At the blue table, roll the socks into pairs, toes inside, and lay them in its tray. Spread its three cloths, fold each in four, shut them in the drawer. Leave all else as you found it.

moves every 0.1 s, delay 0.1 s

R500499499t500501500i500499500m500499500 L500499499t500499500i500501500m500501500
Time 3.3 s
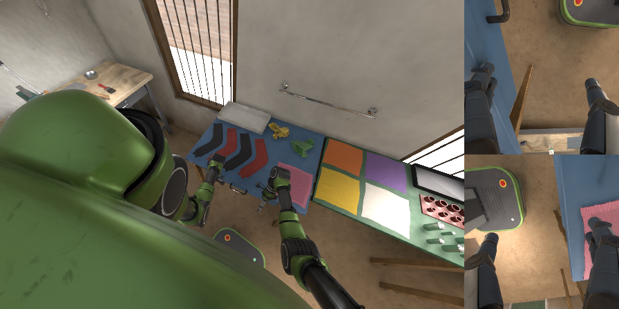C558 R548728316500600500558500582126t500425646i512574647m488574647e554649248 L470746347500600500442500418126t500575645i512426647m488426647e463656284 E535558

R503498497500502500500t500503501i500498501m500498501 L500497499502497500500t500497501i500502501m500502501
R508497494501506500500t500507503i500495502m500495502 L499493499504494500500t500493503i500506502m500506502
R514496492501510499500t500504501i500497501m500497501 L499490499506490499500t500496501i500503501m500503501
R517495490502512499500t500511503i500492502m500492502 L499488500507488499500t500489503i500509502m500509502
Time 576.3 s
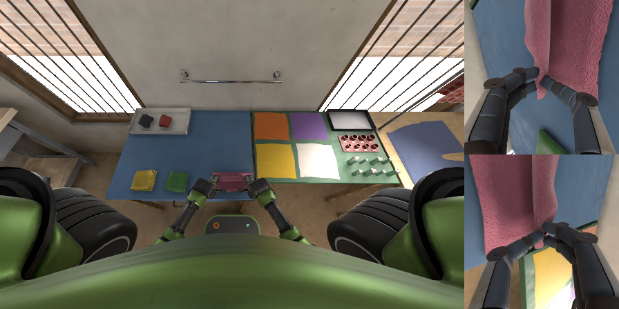C563 R525723321484571569489430570000t500494642i512509645m488509645e571650221 L478723321517571569488571430000t500507642i512489645m488490645e433650221 E500563

R500509489502499498500 L500509489501501502500
R500508491 L501509491501501502500
R500506494501499498500 L500506494
R500503497
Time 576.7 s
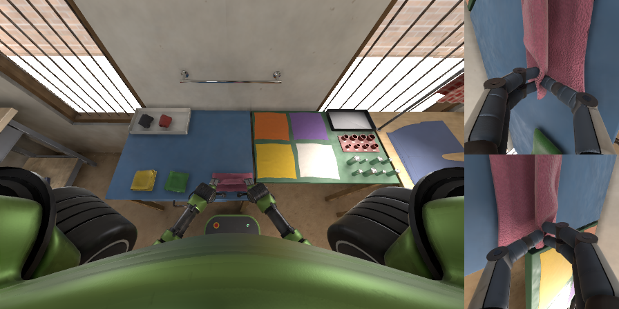C563 R525726317485570570487428569000t500494642i512509645m488509645e574649220 L478726317515570570485571431000t500507642i512489645m488490645e430649220 E500563

hold
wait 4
R500500500 L500500501
hold
hold
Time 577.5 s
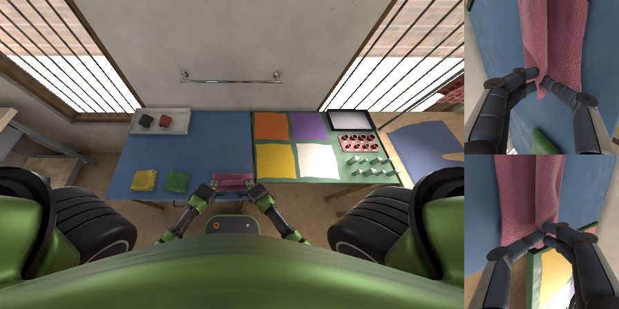C563 R525726317485570570485428568000t500494642i512509645m488509645e574649220 L478726317515570570485571431000t500507642i512489645m488490645e430649220 E500563

R500500500
hold
R500500500
L500501499
R500503500 L500503499
R500506499 L500506499
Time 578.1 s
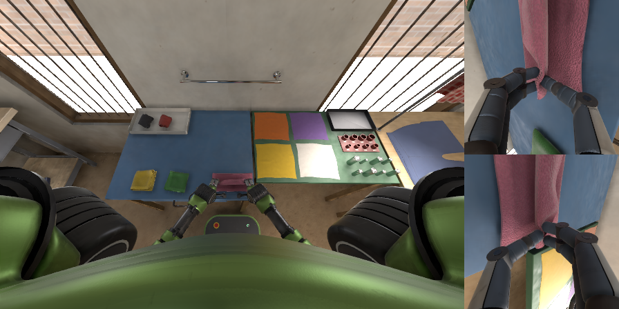C563 R525727317485570570485428568000t500494642i512509645m488509645e574649220 L478727317515570570485571431000t500507642i512489645m488490645e430649220 E500563

R499508499 L500507499
R499508499 L500508499
R500506499
hold
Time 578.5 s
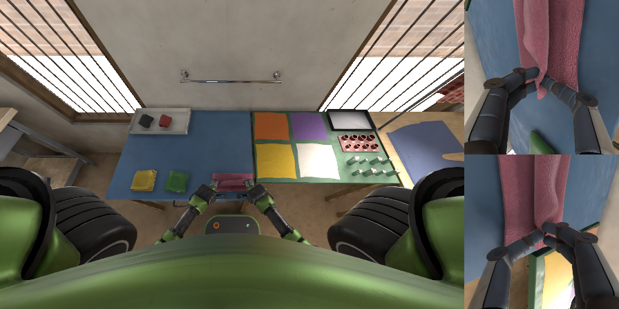C563 R525729317485570570485428568000t500494642i512509645m488509645e574650220 L478729317515570570485571431000t500507642i512489645m488490645e430649220 E500563

hold
R500500499
L500500500
hold
R500499501t500503499i500496499m500496499 L500499501t500498500i500505499m500504499
R500498502t500495501i500502500m500502500 L501498502t500506502i500499500m500498500
